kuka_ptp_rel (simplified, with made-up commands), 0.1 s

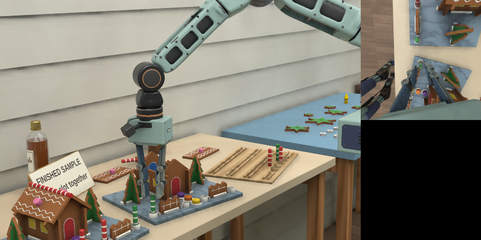R joints -32 58 17 76 -19 49 -53, 471 408 85, 0 0 -100, 95 31 0, 25. Torso joints 450. Base. Camera -417 1389 549, 61 -76 -22, -78 -62 -3

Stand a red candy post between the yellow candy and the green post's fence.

PTP_REL {A1 1.71, A2 -2.73, A3 0.31, A4 3.36, A5 0.18, A6 -0.58, A7 -0.83}
GRIP(25.2)
